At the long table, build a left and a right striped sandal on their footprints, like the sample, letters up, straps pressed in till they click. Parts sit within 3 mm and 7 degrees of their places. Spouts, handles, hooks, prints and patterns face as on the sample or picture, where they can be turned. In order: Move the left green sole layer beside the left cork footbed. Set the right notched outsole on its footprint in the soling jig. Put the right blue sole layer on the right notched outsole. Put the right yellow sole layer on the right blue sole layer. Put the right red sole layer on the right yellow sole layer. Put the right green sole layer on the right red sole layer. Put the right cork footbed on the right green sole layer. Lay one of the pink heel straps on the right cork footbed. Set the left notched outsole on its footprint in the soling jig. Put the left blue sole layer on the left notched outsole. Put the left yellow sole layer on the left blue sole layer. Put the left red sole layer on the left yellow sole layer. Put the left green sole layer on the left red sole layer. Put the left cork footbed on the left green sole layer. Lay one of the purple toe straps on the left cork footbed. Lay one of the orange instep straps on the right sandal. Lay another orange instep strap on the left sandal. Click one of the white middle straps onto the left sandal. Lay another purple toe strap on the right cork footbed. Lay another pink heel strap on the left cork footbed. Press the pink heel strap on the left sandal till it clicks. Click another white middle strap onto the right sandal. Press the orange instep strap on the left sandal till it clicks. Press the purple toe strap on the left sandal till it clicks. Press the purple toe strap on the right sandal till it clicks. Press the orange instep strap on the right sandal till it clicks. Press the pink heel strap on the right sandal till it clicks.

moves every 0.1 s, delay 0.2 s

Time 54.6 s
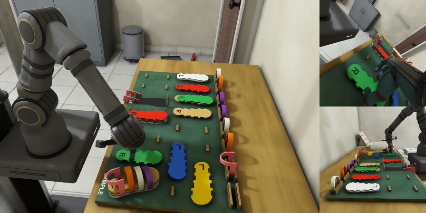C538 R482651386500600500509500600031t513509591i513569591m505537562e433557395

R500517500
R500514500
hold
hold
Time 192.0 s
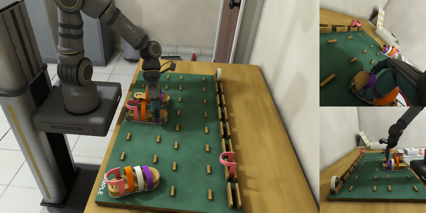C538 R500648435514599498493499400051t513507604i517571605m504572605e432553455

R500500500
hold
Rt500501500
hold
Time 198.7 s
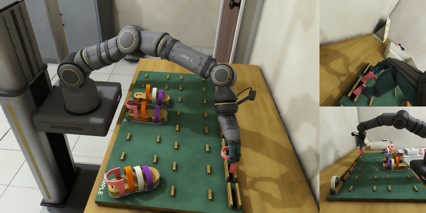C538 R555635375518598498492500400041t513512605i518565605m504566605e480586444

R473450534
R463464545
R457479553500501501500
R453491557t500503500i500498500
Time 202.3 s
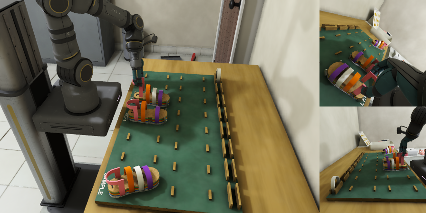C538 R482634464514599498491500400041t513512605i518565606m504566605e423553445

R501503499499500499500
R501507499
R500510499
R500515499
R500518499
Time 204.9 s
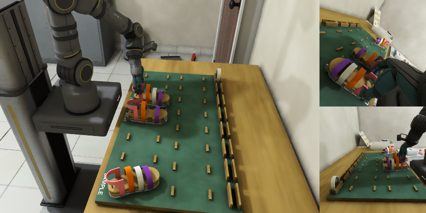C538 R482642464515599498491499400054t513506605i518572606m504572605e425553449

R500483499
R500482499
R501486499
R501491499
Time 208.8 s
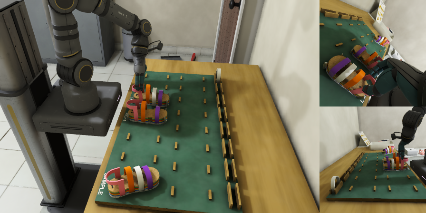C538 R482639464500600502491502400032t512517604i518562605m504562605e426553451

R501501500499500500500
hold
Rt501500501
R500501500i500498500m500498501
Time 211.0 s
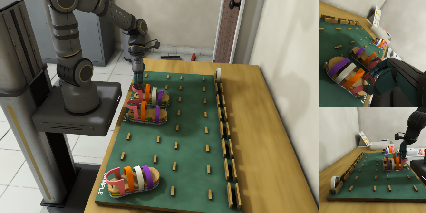C538 R482639465505600497491497400029t512519604i518560606m503560605e426552452

hold
hold
Rm501500500
hold
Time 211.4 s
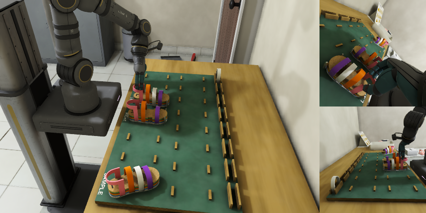C538 R482639464500600500491500400029t512519604i518561605m503560605e427552452

R500502500
R500505500
R500508499t501499500
R500511499i499498501
R500513500
R500513500
Rt501501500m499502501
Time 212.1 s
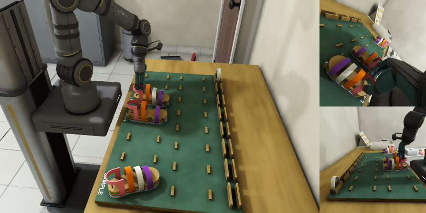C538 R482639464501600500491500400029t513518604i518560605m504559605e427552453

R502500500500500500500i500500501
hold
Rt501502500i500501501m500503501
hold
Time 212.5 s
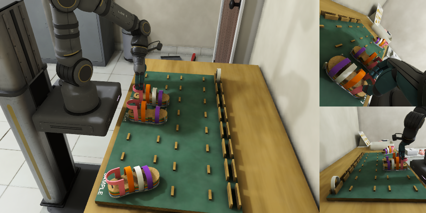C538 R482639464501600498491498400029t513517604i517559605m503559605e427552453

Rt500501500
Ri501502500
Rt499496500i501506500m500507500
R501499499t500490500i501514500m500513500
R501497499t500485500i501520499m500519499
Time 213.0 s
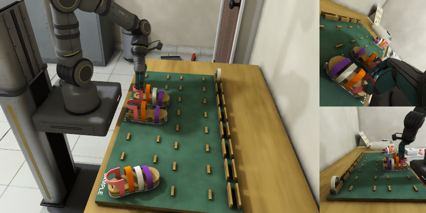C538 R483639464501600498491498400028t513519604i517559605m503560605e427553453

R502494499500499500500i501519499m500519499
R506492501500496501500t500493500i500506500m500507500
R513491506500490502500i499498500m500498500
R523492511500483502500i499495500m500494500
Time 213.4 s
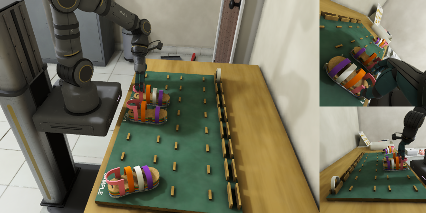C538 R483638464501600498491499400059t513506605i518578605m503578605e427553452

R533494516499475503500m500496500
R542495520499468503500
R550497524499461504500
R555498527500456504500
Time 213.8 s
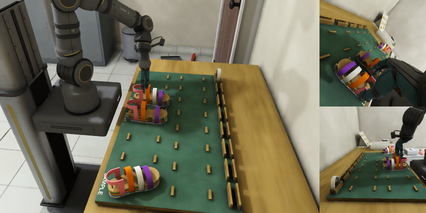C538 R488636467499600498506498400060t513503605i518576605m503576605e428553454

R558499529500452503500
R558500529500451503500
R557500528500450502500
R556499527500450501500
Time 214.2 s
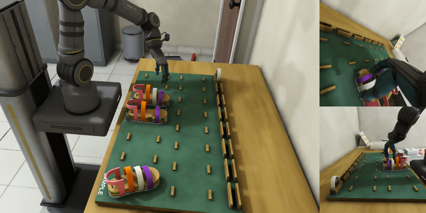C538 R504635475495600496547499412059t513503605i518575605m503575605e432553461

R554499526501449501500
R552499525501449500500
R550499524501450500500
R548499523501451499500
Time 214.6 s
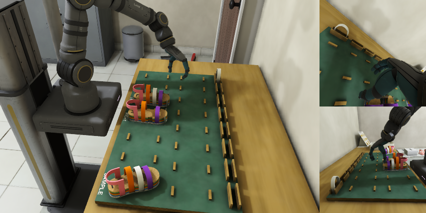C538 R521635484495600494585501448059t513503605i518575605m503575605e436555466

R545499521501453498500
R542499519501454497500
R540499518500456496500
R538499517500456496500
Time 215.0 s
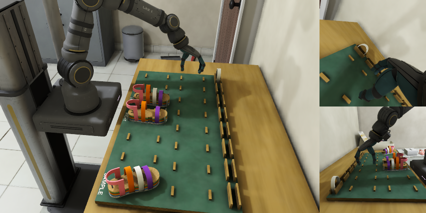C538 R535636491497600492600503497059t513503605i518575605m503575605e443557468

R538499518499454496500
R537499518499452495500
R537498517499451494500
R535498516499450493500
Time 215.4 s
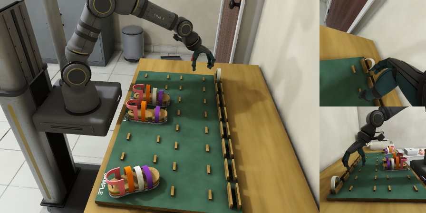C538 R549636498504599491587501549059t513503605i518575605m503575605e457562462

R533498516498450493500
R531500514497452492500
R527503512496456492500
R522507509496463492500
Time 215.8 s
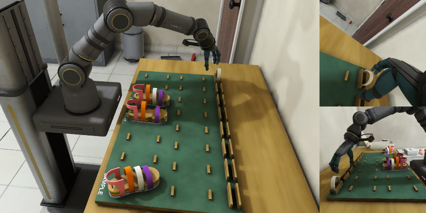C538 R558636503513599492556499583059t513503605i518575605m503575605e469570457

R515510505497473494500
R509511503498483496500
R505508501499491498500
hold
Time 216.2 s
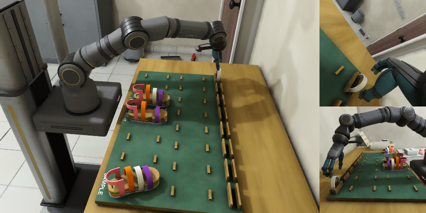C538 R566637506523597496517500599059t513503605i518575605m503575605e480585457

hold
hold
hold
hold
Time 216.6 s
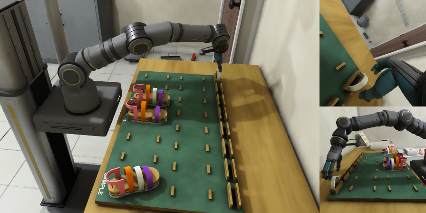C538 R568639507525597497509501600059t513503605i518575605m503575605e482589457

hold
hold
R499499499
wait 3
R499504500500499500500
R499510501
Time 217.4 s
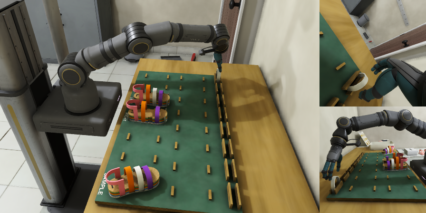C538 R567639507525597497509501600059t513503605i518575605m503575605e482588457

R499518501
R500522500500499500500
R500521500
R500516500
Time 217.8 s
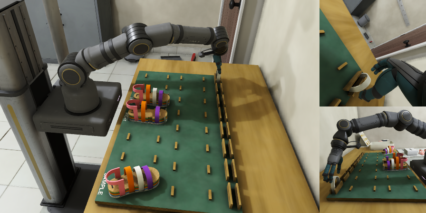C538 R567643507525597497508501600059t513503605i518575605m503575605e482589457

R500510500
R500505499
hold
hold
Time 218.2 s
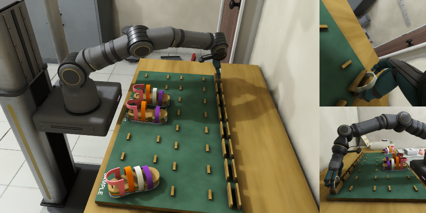C538 R567648507525597497508501600059t513503605i518575605m503575605e483591457

hold
Rt500503500i500496500m500497500
Rt500505500i500494500m500495500
Ri500494500m500495500
Rt500504500i500496500m500495500
Rt500501500m500499500
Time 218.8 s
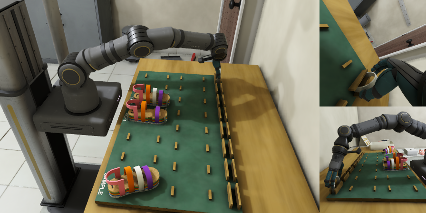C538 R567648507525597497508501600054t513506605i518572605m503573605e483591457

Rt500501500
R500498499t500501500i500498500
R500495499
R500491499
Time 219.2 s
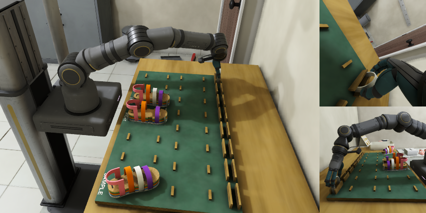C538 R567648507525597497508501600048t513508605i518569605m503570605e483591457

R499482499t500502500m500499500
R498473498
R492463493
R484458485
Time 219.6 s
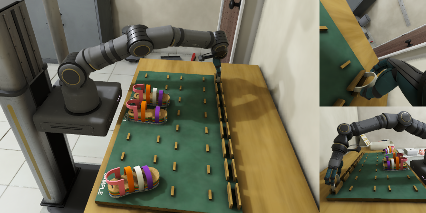C538 R567645507526597497508501600048t513508605i518568605m503570605e483590457

R472462472
R461471461
R452483453
R448492450
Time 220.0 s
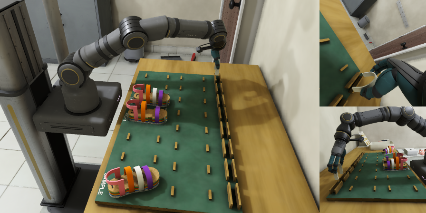C538 R562633502526597497508501600047t513509605i518568605m503569605e478582454

R446497448
R445500447
R445501447
R445501447
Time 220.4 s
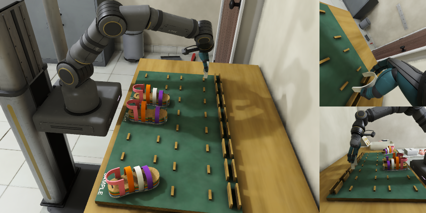C538 R547630487526596497508500600047t513509605i518568605m503569605e464568443

R446501447
R446501448
R446501448501501500500
R446500448
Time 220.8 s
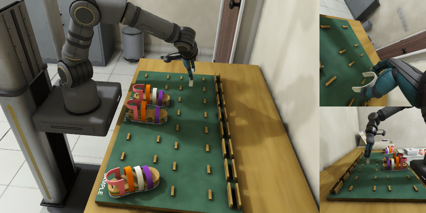C538 R530630471526596497508501600047t513509605i518568605m503569605e447558441

R446500448
R447500448
R447502448
R449505449
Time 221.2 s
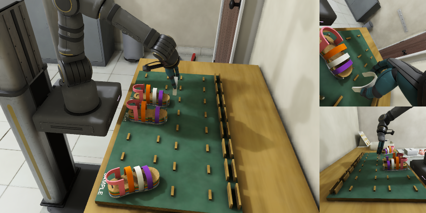C538 R513631455527596498509500600047t513509605i518568605m503569605e434554448

R454513455
R463520463
R475523475
R486521486
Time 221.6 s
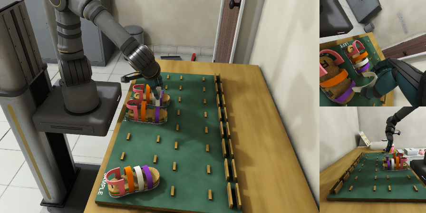C538 R497634439527596498509500600047t513509605i518568605m503569605e429553454

R494514494
hold
hold
R500501499
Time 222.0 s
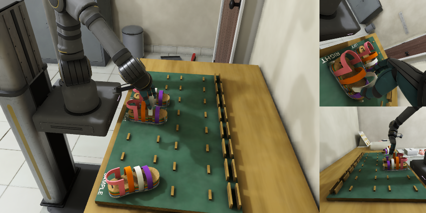C538 R493639436526596498509500600047t513509605i518568605m503569605e429553452

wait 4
R501500499
hold
hold
R501500500
hold
hold
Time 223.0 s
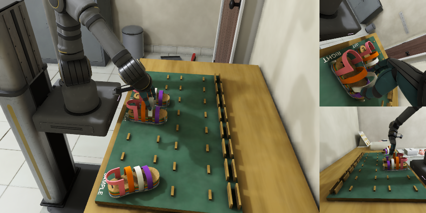C538 R493639435526596498509500600047t513509605i518568605m503569605e429553451

R500501501
R500503501499500499500
R499507501
R500510501
R500515500
R501518500
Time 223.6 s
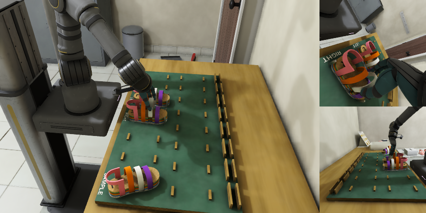C538 R493641436527596497509501600047t513509605i518568605m503569605e429553451

R500517500
R500514500
hold
hold
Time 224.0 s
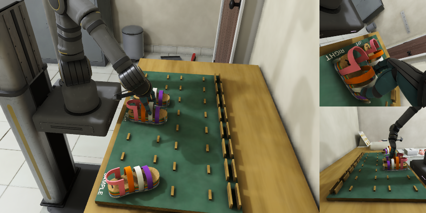C538 R493646436527596497509501600047t513509605i518568605m503569605e431553448

hold
hold
hold
Rt501509500i500494500m500497500
Rt502520497i500487498m500494499
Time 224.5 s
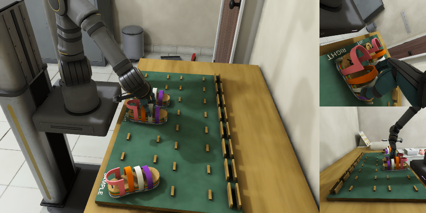C538 R493647436527596497509501600047t513509605i518568605m503569605e431553447

Rt503530493i500480496m500490498
Rt503530492i499479496
R501502500t503531491i499477495m500490498
R501504500i499476495m501490498
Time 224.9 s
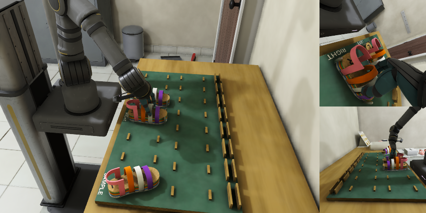C538 R493647436527596497509501600042t513512604i518567605m503566605e431553447

R501507500
R501510500
R501512500
R501514500
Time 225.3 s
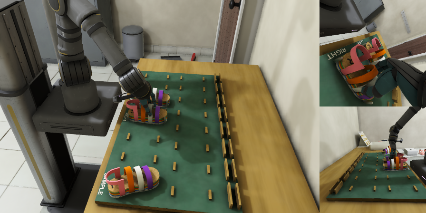C538 R493648436527596497509501600041t513512604i519567605m503565605e431553447

R501514500
hold
hold
R502500500500500500500
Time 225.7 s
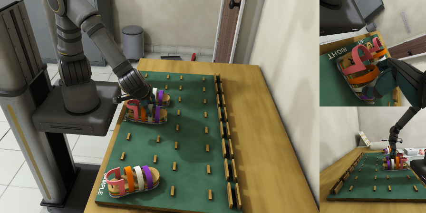C538 R493648436528596497509501600041t511512604i518567605m502564605e432553446

hold
hold
hold
R501503499t502532491i499478495
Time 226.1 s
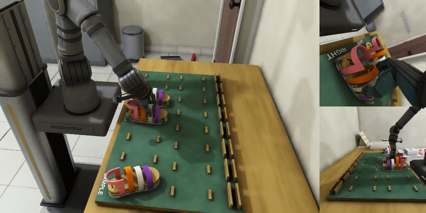C538 R493648436528596497510500600041t513512604i519566605m503563605e431553447

hold
R501502499
R501501500
R501500500
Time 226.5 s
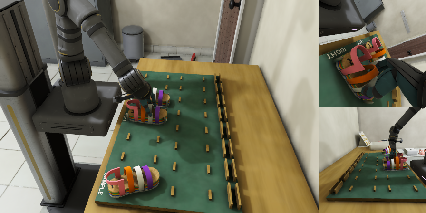C538 R493648436528596497509500600040t512512604i519566605m503563605e431553447

R500499500
Rt502529493i498480496m501494498
Rt501513498i499491499m500497499
Rt500499500i500501500m500501500
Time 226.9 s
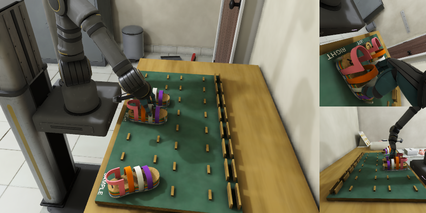C538 R493647436528596497510500600040t513512604i519566605m503563605e431553447

Rt500499500
Rt500499500i500502500m500501500
Rt500499500i500502500m500502500
Rt500497500i500504500m500503500
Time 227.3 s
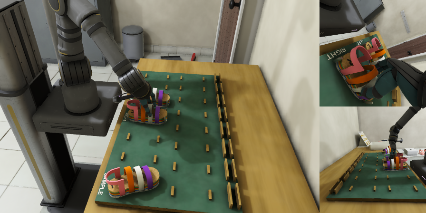C538 R493647436528596497509500600045t513509604i519568605m503565605e431553447

Rt500492500i499508500m501510500
Rt500494500i499506500
Rt500497500i499503500m500506500
Ri499500500
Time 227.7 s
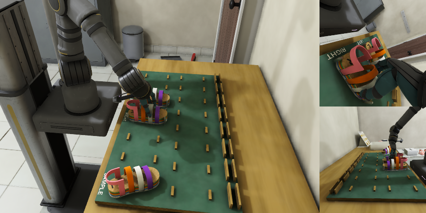C538 R493647436528596497509501600056t513504604i519574605m503572605e431553447

R501498499t500501500
R501495499
R501488500
R500481500
R500478500
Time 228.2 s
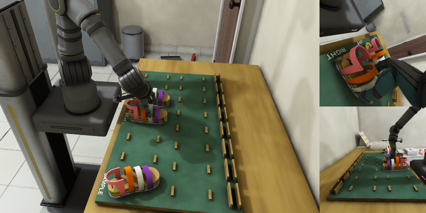C538 R493647436528596497509500600059t513503604i518575605m503575605e431553447

R500478500
R500483500
hold
hold
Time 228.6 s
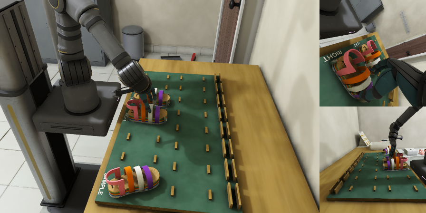C538 R493640436528596497509501600059t513503604i518575605m503575605e429553452

hold
hold
R501499500t500502500i500499500m500499500
R501498500t500508500i500493500m500493500
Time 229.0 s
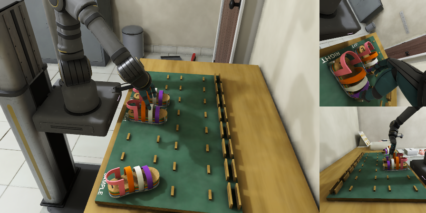C538 R493638436528596497509501600059t513503604i518575605m503575605e428553453

R501497502500500501500t500513500i500488500m500488500
R500496505500500502500t500512500i500488500m500488500
R499496509500500503500t500511500i500488500m500488500
R499496512501500504500t500510500i500488500m500488500
R499497515501500505500t500509500i500487500m500488500
